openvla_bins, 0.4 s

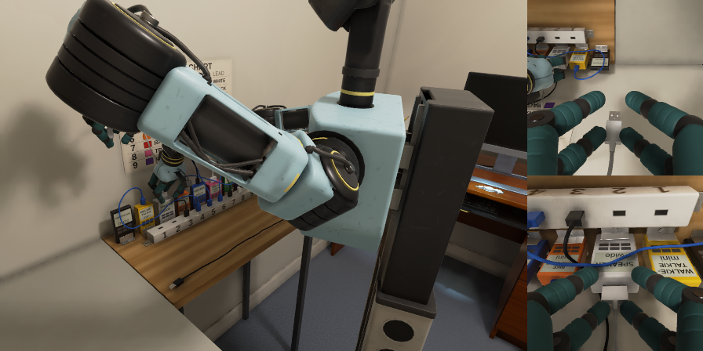R -292 52 967, -32 71 63, -67 30 -68, 27, tips 19 -22 131, 19 22 131, -19 12 132, -19 -13 132. L -315 -86 678, -34 70 62, -66 28 -69, 16, tips 19 16 131, 19 -16 131, -19 -16 131, -19 12 130. Base. Camera 579, 5 -91 -42

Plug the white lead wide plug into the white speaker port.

127 131 130 127 127 129 63 128 128 128 128 128 128 128 128 128 128 128 128 128 128 128 128 128 128 37 128 128 128 128 128 128 128 128 128 128 128 128 128 128 128
